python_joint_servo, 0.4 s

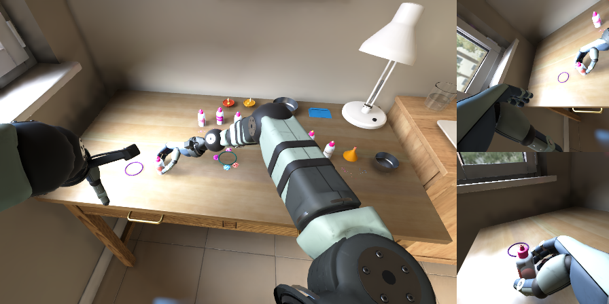R joints 95 26 7 59 -53 -8 12, 629 -180 32, -3 83 -56, 100 4 1, 38, tips 12 14 105, 18 64 105, 4 64 106, -10 60 102. L joints 152 -4 49 105 43 -14 16, 488 -14 235, 0 0 -100, -100 0 0, 81, tips 13 10 103, 18 -89 104, 3 -89 105, -11 -90 102. Torso joints 633. Camera 117 -51 616, 53 -42 -74, -62 -78 0
right.servo_j([1.656, 0.456, 0.117, 1.037, -0.928, -0.142, 0.213])
right.gripper.move(0.038)
right.move_thumb(0.012, 0.014, 0.105)
right.move_index(0.018, 0.064, 0.105)
right.move_middle(0.004, 0.064, 0.106)
right.move_ring(-0.010, 0.060, 0.102)
left.servo_j([2.652, -0.074, 0.860, 1.839, 0.759, -0.244, 0.283])
left.gripper.move(0.081)
left.move_thumb(0.013, 0.010, 0.103)
left.move_index(0.018, -0.089, 0.104)
left.move_middle(0.003, -0.089, 0.105)
left.move_ring(-0.011, -0.090, 0.102)
torso.move(0.633)

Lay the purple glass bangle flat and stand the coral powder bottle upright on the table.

right.servo_j([1.691, 0.514, 0.096, 1.021, -0.963, -0.208, 0.230])
right.gripper.move(0.051)
right.move_thumb(0.012, 0.008, 0.105)
right.move_index(0.018, 0.071, 0.105)
right.move_middle(0.003, 0.071, 0.105)
right.move_ring(-0.010, 0.072, 0.102)
left.servo_j([2.653, -0.074, 0.860, 1.840, 0.759, -0.244, 0.284])
